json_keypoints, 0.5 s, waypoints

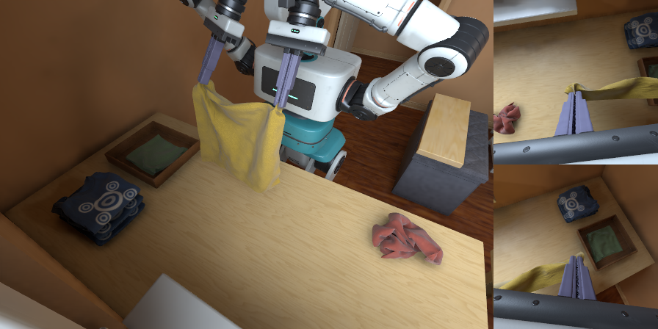R 389 -119 362, 43 -19 -88, -40 -92 0, 2. L 350 111 362, 41 7 -91, 17 -98 0, 2. Base. Camera 817 398 690, -54 -46 -71, -65 76 0
{"right": {"points": [337.4, -96.6, 467.6, 393.6, -109.5, 361.8, 384.9, -129.5, 361.9]}, "left": {"points": [300.8, 101.8, 470.5, 352.4, 99.7, 361.6, 348.5, 121.5, 361.6]}, "base": [0.0, 0.0, 0.000]}

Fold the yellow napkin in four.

{"right": {"points": [337.4, -97.4, 467.8, 393.7, -110.0, 362.1, 385.6, -129.0, 362.1]}, "left": {"points": [300.9, 101.6, 470.6, 352.3, 100.5, 361.7, 348.8, 120.2, 361.7]}}
